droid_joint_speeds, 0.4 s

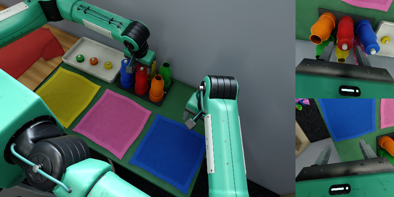R joints 123 89 -111 121 -83 99 -149, 419 -475 211, 1 2 -100, 0 100 2, 77. L joints 89 -5 -85 86 76 -96 95, 534 -169 173, 21 2 -98, -10 100 0, 60. Torso joints 592. Base. Camera 76 -476 841, 44 26 -86, 56 -83 4

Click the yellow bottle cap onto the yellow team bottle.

[0.00, 0.00, 0.00, 0.00, 0.00, 0.00, 0.00, 0.30, 0.08, 0.17, 0.11, 0.17, 0.10, -0.11, -0.02, 0.46, 0.002, 0.000, 0.000, 0.000]
